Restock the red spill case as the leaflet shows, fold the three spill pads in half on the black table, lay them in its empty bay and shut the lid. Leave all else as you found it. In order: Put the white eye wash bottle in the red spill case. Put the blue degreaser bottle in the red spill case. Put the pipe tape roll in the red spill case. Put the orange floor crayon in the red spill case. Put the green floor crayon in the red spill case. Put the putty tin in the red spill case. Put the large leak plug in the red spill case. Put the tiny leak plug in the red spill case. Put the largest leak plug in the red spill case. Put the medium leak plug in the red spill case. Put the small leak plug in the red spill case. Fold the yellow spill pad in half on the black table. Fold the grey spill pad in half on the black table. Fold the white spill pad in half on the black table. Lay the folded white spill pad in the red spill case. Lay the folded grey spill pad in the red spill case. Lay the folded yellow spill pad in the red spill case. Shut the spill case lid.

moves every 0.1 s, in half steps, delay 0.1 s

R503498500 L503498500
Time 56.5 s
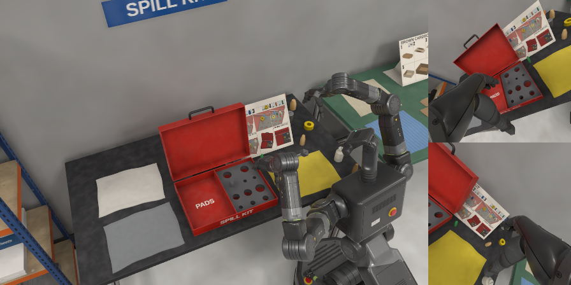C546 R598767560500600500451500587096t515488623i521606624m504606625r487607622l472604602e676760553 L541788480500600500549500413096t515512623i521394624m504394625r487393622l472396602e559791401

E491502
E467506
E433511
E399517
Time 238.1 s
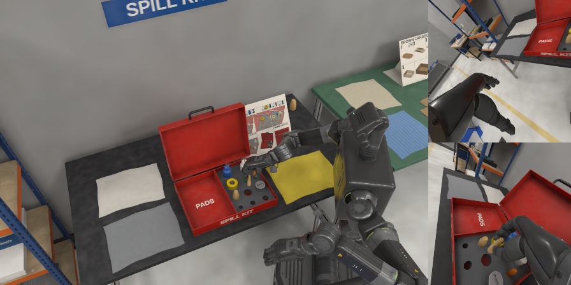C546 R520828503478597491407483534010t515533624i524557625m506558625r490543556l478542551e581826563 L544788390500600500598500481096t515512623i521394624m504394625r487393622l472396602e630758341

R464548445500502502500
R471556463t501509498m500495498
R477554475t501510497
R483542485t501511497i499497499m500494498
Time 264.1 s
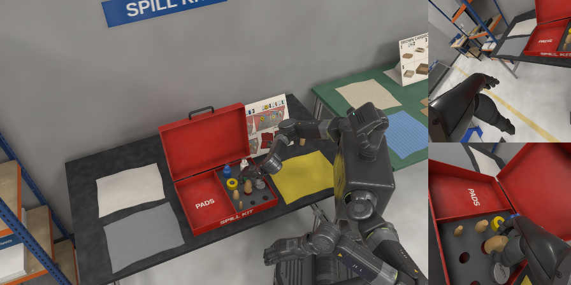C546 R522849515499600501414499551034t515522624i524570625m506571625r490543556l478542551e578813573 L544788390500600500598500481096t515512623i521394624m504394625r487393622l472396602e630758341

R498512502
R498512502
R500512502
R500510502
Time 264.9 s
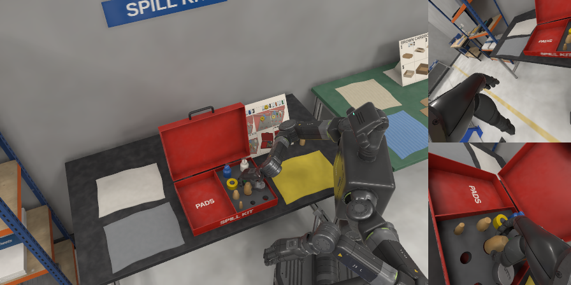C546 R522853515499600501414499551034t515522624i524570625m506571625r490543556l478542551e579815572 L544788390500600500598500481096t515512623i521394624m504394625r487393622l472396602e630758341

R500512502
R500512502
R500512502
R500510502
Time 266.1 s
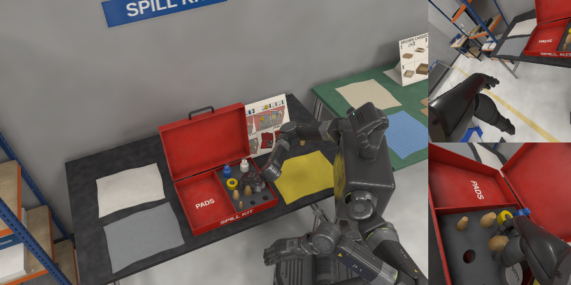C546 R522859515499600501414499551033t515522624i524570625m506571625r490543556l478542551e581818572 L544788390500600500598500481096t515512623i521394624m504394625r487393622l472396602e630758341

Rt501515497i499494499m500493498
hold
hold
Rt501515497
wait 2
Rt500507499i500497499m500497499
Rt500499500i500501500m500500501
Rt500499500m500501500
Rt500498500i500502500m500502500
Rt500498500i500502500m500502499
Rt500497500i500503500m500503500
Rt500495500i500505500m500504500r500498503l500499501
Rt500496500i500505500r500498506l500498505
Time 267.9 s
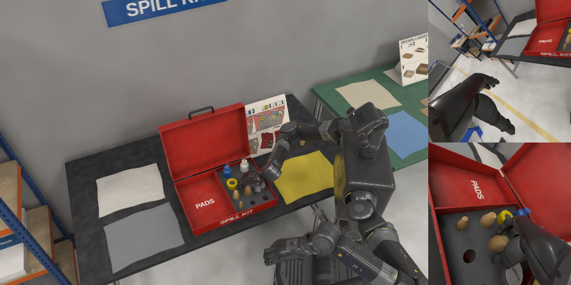C546 R522859515499600501414499551048t515515624i524578625m507578625r490540562l478539557e581818572 L544788390500600500598500481096t515512623i521394624m504394625r487393622l472396602e630758341

Rr500500502
Rr500500502
R500494502r500500502l500500501
R500488502r500500502
R498478502r500500502
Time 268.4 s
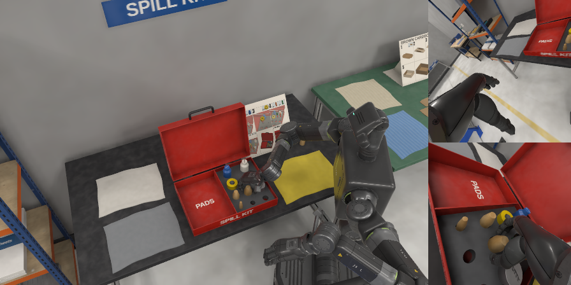C546 R522858515499600501414499551048t515515624i524578625m507578625r490540565l479539560e580817572 L544788390500600500598500481096t515512623i521394624m504394625r487393622l472396602e630758341

R498472502
R500466502
R500464502
R500462502
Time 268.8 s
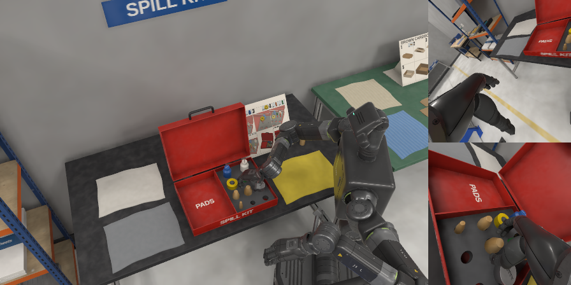C546 R522852515499600501414499551048t515515624i524578625m507578625r490540566l479539560e579816572 L544788390500600500598500481096t515512623i521394624m504394625r487393622l472396602e630758341

R500464502
R500468502
R498474502
R500484500
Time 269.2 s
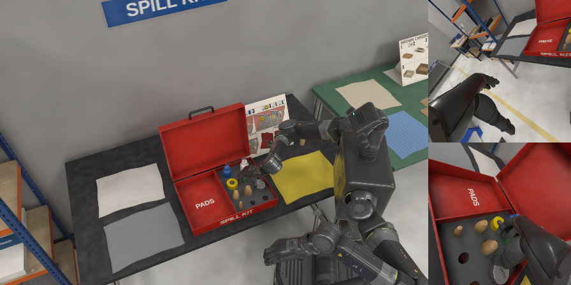C546 R522846515499600501414499551048t515515624i524578625m507578625r490540566l479539560e578813572 L544788390500600500598500481096t515512623i521394624m504394625r487393622l472396602e630758341

R500492500
hold
hold
R500498504t500501500
R502490508t500503500i500499500m500499500
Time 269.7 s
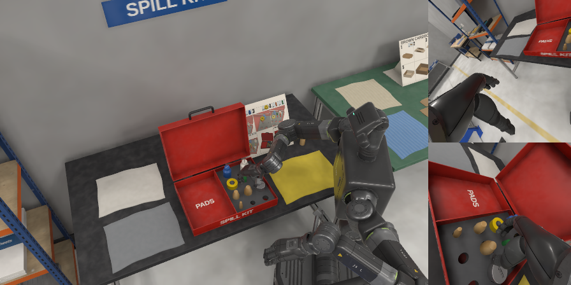C546 R522845515499600501414499551048t515515624i524578625m507578625r490540566l479539560e577813572 L544788390500600500598500481096t515512623i521394624m504394625r487393622l472396602e630758341

R504478514t501508499i499496500m500497500r500500498l500500499
R509468522t500502500i500499500m500499500r499500500l501500500
R515462529t500508499i500496500m500496500r500500499l500500499e507478528
R526464545500494500500t500497500i500501500m500501500r500500501l500500501e524474547
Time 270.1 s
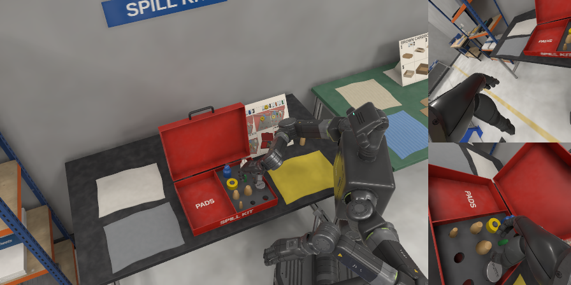C546 R524840518499600501414499551041t515520624i524576625m507576625r490540565l479539559e578811575 L544788390500600500598500481096t515512623i521394624m504394625r487393622l472396602e630758341

R534466561500488500500
R545478572500484500500
R549486578498484498500
R549490580498484498500
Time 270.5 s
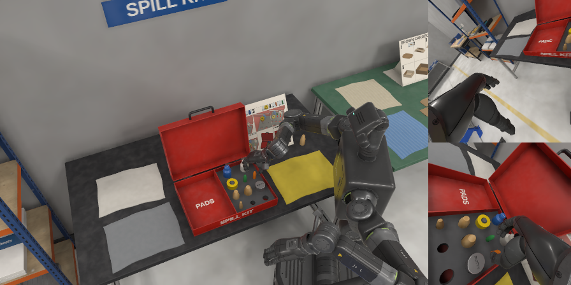C546 R533835532499600500409499542044t515518624i523576625m507577625r490540566l478539560e589807589 L544788390500600500598500481096t515512623i521394624m504394625r487393622l472396602e630758341

R549490580500482498500
R549492578500482500500
R549492580500482500500
R547490578498484498500
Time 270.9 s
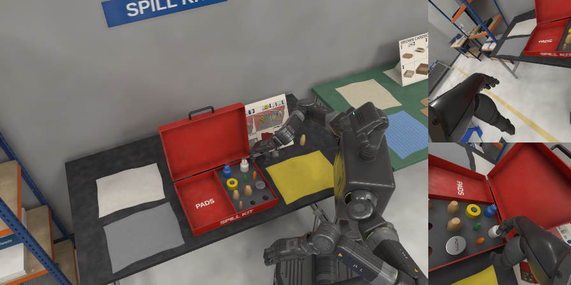C546 R541834545499600500405499532044t515518624i523577625m507577625r490540566l478539560e608800602 L544788390500600500598500481096t515512623i521394624m504394625r487393622l472396602e630758341

R549490580500484498500
R549492578500484498500
R551494576500482500500
R557496570498484500500
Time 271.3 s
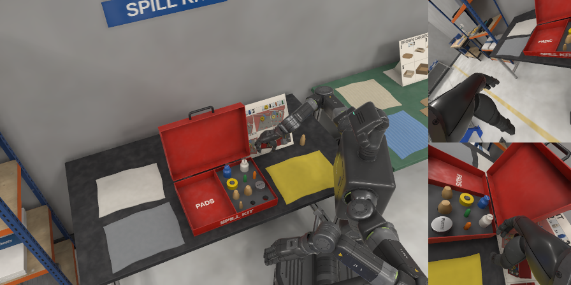C546 R551832562500600500402500520044t515518624i523577625m507577625r490540566l478539560e631788610 L544788390500600500598500481096t515512623i521394624m504394625r487393622l472396602e630758341

R564500566498484500500
R568504560498486500500
R572506555500486500500
R572508551500486500500e601408466
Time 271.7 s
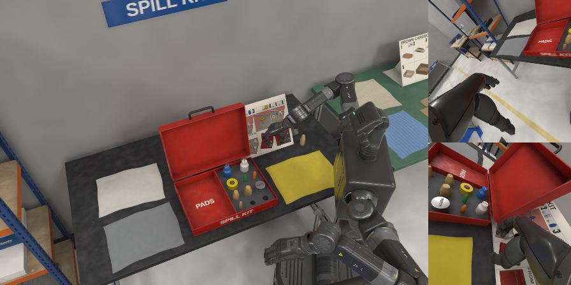C546 R565833573500600500401500510044t515518624i523577625m507577625r490540566l478539560e654769610 L544788390500600500598500481096t515512623i521394624m504394625r487393622l472396602e630758341

R574508551500486498500
R572508551498486498500
R574508553498486498500
R574508553498484500500
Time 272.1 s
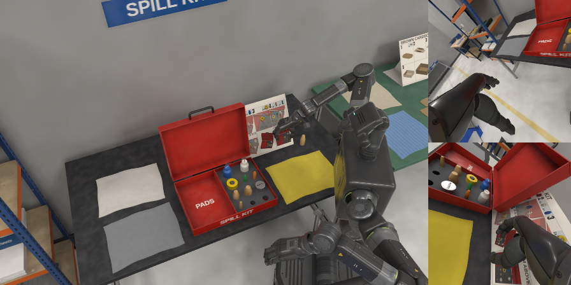C546 R579835583500600499400500500044t515518624i523577625m507577625r490540566l478539560e669752601 L544788390500600500598500481096t515512623i521394624m504394625r487393622l472396602e630758341

R574508553500486500500e530410449
R566506550502488500500e532444457
R560504546502490500500e553496464
R558508544500488500500e571536467
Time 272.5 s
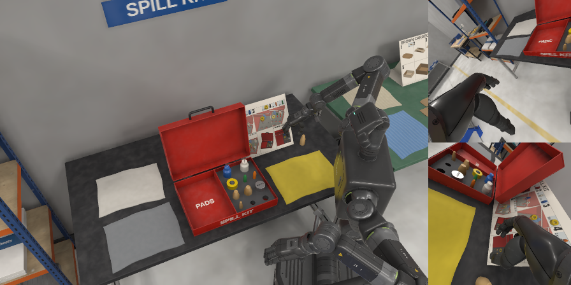C546 R592836593500600500400500493044t515518624i523577625m507577625r490540566l478539560e676742593 L544788390500600500598500481096t515512623i521394624m504394625r487393622l472396602e630758341

R562514546500488500500
R560522544500488500500
R551526540
R537528533
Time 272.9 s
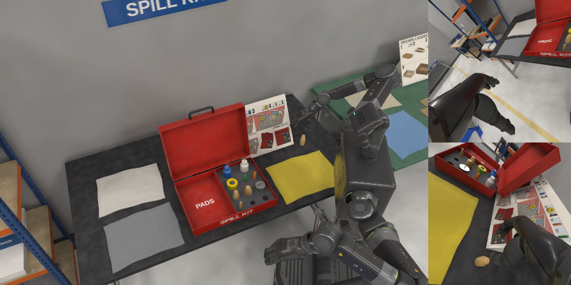C546 R603840601499600500401499487044t515518624i523577625m507577625r490540566l478539560e689752588 L544788390500600500598500481096t515512623i521394624m504394625r487393622l472396602e630759341

R527524525
R517516515
R508506508
hold
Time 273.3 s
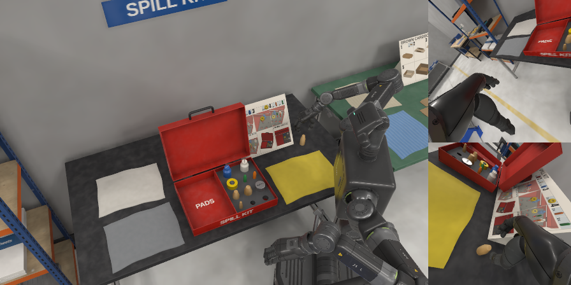C546 R606843604500600500401500487044t515518624i523577625m507577625r490540566l478539560e691755587 L544788390500600500598500481096t515512623i521394624m504394625r487393622l472396602e629759341

hold
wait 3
R496500498
R494500498
hold
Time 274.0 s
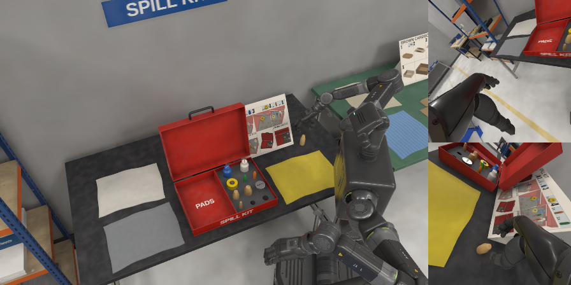C546 R606843604500600500401500487044t515518624i523577625m507577625r490540566l478539560e691755587 L544788390500600500598500481096t515512623i521394624m504394625r487393622l472396602e629759341

hold
R498498500
hold
Rt500501500i500499500m500499500
R500504500t500504500l501500499
R500510500t500501500l501500500
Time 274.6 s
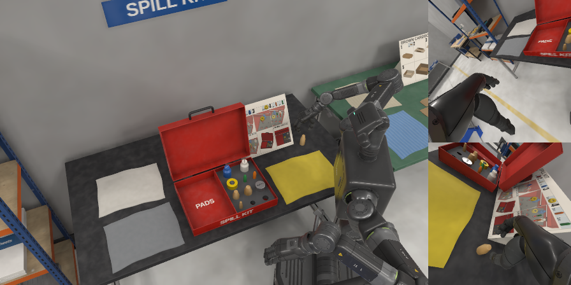C546 R606844604500600500401500487041t515520624i523576625m507576625r490540566l479539560e691755587 L544788390500600500598500481096t515512623i521394624m504394625r487393622l472396602e629759341

R500518498t500504500i500498500m500499500l500500499
R502524498t500498500i500499500
R502534498
R500540498i500501500
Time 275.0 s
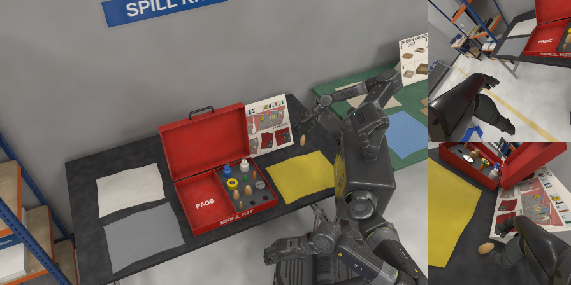C546 R607849604500600500401500487041t515519624i523575625m507575625r490540566l478539559e690757589 L544788390500600500598500481096t515512623i521394624m504394625r487393622l472396602e629759341

R498544498l501500501
R498544500
R498540500
R498532500
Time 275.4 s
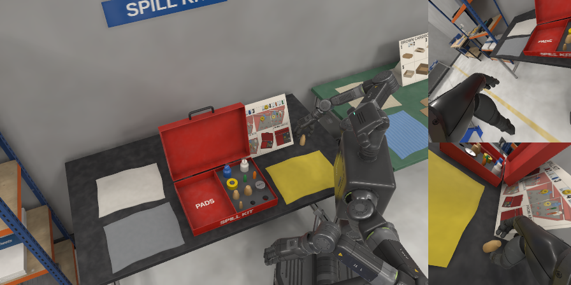C546 R607856604500600500401500487042t515518624i523576625m507575625r490540566l479539560e687760592 L544788390500600500598500481096t515512623i521394624m504394625r487393622l472396602e629759341

R500524500
R498516500
R498510498
hold
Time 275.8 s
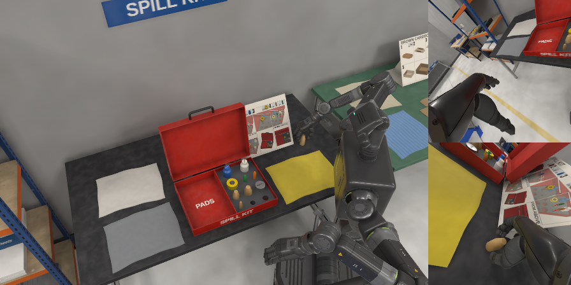C546 R607860604500600500401500487042t515518624i523576625m507575625r490540566l479539560e686762593 L544788390500600500598500481096t515512623i521394624m504394625r487393622l472396602e629759341

hold
R498498500
hold
Rt500504500i500496500m500496500
Rt500510500i500490500m500490500
R498498500498500498500t500511500i500489500m500489500
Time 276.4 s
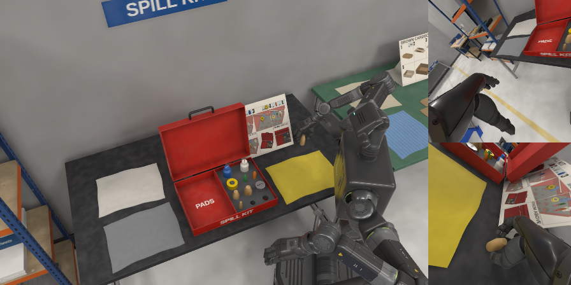C546 R607860604500600500401500487035t515522624i523572625m507572625r490540566l479539560e686762593 L544788390500600500598500481096t515512623i521394624m504394625r487393622l472396602e629759341

Rt500510500i500489500m500489500
R496500500t500507500i500495500m500496500
Rt500498500m500499500
Rt500504499m500498499r500500499l500500499
Rt501510497i499497499m499495498r500500497l500500497
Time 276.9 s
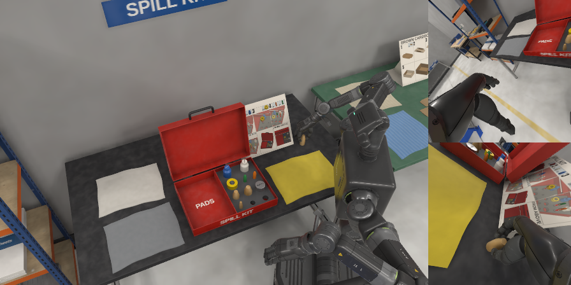C546 R607860603501600499401500487024t515526625i524564626m507565626r490540566l479539560e686762593 L544788390500600500598500481096t515512623i521394624m504394625r487393622l472396602e629759341

Rt501515496i499495498m499494497
Rr500500497l501500497
Ri499493498m500492497r500500497l501501497
Rt500513497m500492498
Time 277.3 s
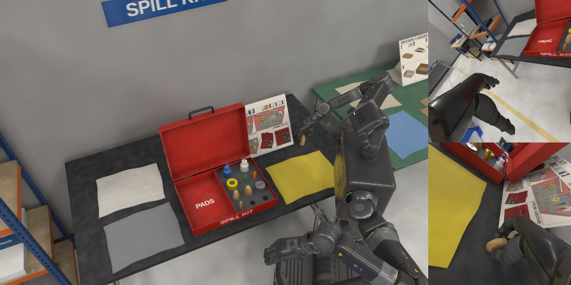C546 R607860604501600499401500487021t516528624i523563625m506565625r490540562l479539556e686762593 L544788390500600500598500481096t515512623i521394624m504394625r487393622l472396602e629759341

R498498500r500500497l500500498
Rr500500497l500500498
hold
Rt500514496r500501497l500501498
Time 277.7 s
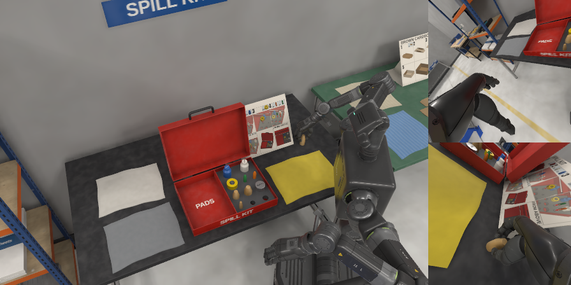C546 R607860604501600499401500487021t515528624i523563625m506564625r490540558l479540553e686762593 L544788390500600500598500481096t515512623i521394624m504394625r487393622l472396602e629759341

hold
R498498500
R498490500r499501499l500501499
R498476500
R500460498
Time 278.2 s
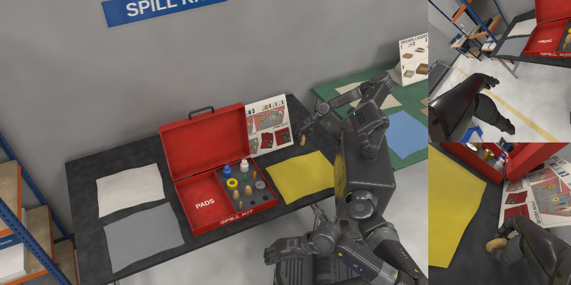C546 R607859604501600499401500487021t515528624i523563625m506564625r490541557l478541552e686761593 L544788390500600500598500481096t515512623i521394624m504394625r487393622l472396602e629759341

R500446496r500501499
R498430496
R494420494
R484426487500502500500
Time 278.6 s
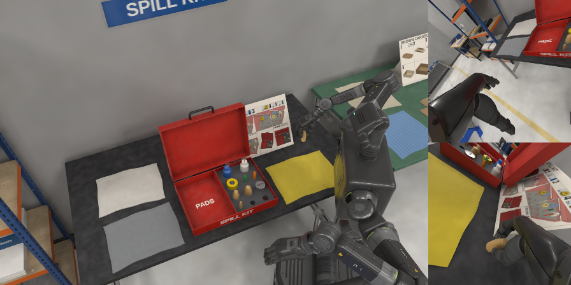C546 R607847603501600500401500487020t515528624i523562625m506565626r490542556l478541551e690756588 L544788390500600500598500481096t515512623i521394624m504394625r487393622l472396602e629759341

R469442475500504500500e492454492
R449464464500506500500
R434478454500506500500
R430488452500506500500
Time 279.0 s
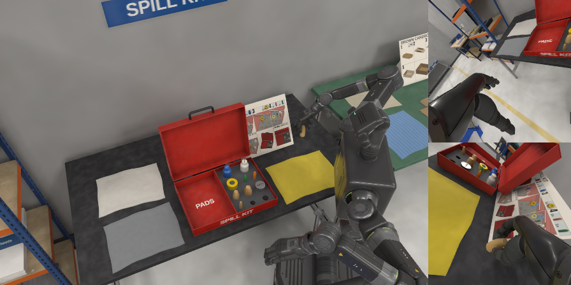C546 R599838597501600500400501490020t515528624i523562625m506565626r490542556l478541551e684746590 L544788390500600500598500481096t515512623i521394624m504394625r487393622l472396602e629758341

R434492452500506500500e423448529
R438492450498506500500e441480528
R434492446498506502500e467528533
R430490448500508502500
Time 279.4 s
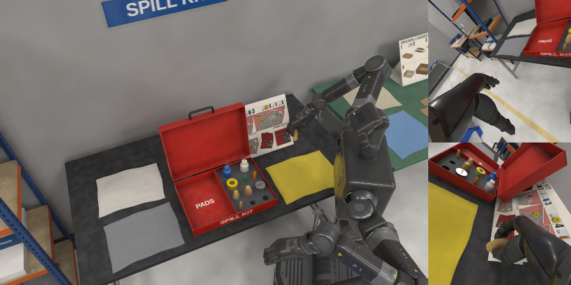C546 R587837587501600499400501494020t515528624i523562625m506565626r490542556l478541551e672742596 L544788390500600500598500481096t515512623i521394624m504394625r487393622l472396602e630758341

R424490449500510502500
R424490449502510502500
R422490447502508502500
R424488447500508500500
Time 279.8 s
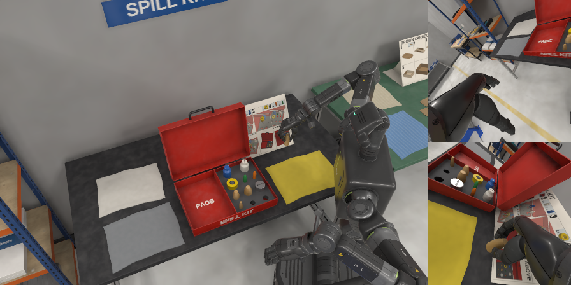C546 R573835576500600500400500499020t515528624i523562625m506565626r490542556l478541551e664758605 L544788390500600500598500481096t515512623i521394624m504394625r487393622l472396602e630758341

R424488447500508500500
R430490442500508500500
R438492436500508500500
R447494430500510500500
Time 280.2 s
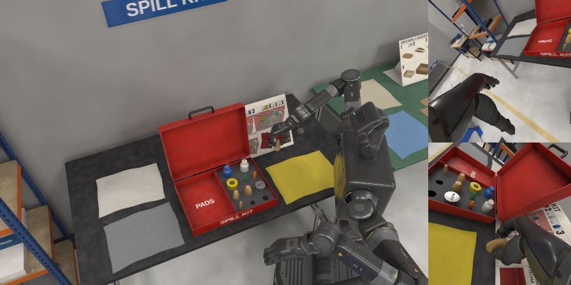C546 R561833567500600500400500504020t515528624i523562625m506565626r490542556l478541551e648775611 L544788390500600500598500481096t515512623i521394624m504394625r487393622l472396602e630758341

R459496421500510500500
R469498415500510500500
R475498411500510500500
R475498413500510500500e377572466
